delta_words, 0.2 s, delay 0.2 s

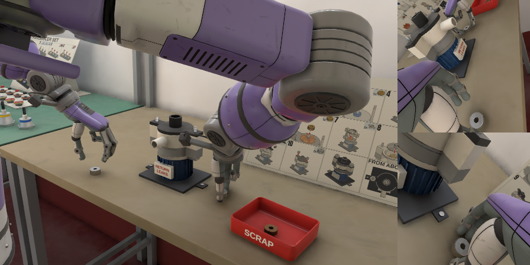R 63 400 727, 0 100 0, 19 0 98, 37, tips 14 21 125, 24 73 125, 7 73 125, -10 40 66. L -262 364 831, 0 100 0, -100 0 2, 44, tips 15 -17 125, 24 -76 126, 6 -76 125, -10 -41 66. Base. Camera 416, 1 33 94, 100 -3 0

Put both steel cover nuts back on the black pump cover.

R right 0t500500500m500500500r500500500 L down 31 tipaway 0 close 7t500496500i499503500m500503500r500500500
